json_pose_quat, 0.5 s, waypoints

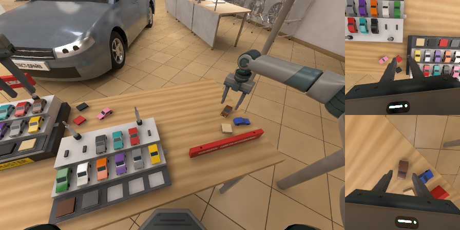R 687 -323 68, 0 0 -100, -63 -78 0, 70. L 505 522 303, 0 0 -100, -46 89 0, 42. Base. Head 0 48. Camera 134 1 595, 67 0 -75, 0 -100 0
{"right": {"position": [0.687, -0.323, 0.068], "rotation": [0.000, -0.942, 0.335, 0.000], "gripper": 0.070}, "left": {"position": [0.505, 0.522, 0.303], "rotation": [0.002, 0.238, -0.971, 0.000], "gripper": 0.042}, "base": [0.000, 0.000, 0.000], "head": [0.001, 0.837]}

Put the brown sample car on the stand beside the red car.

{"right": {"position": [0.688, -0.322, 0.017], "rotation": [0.000, -0.937, 0.348, -0.001]}, "head": [-0.002, 0.837]}
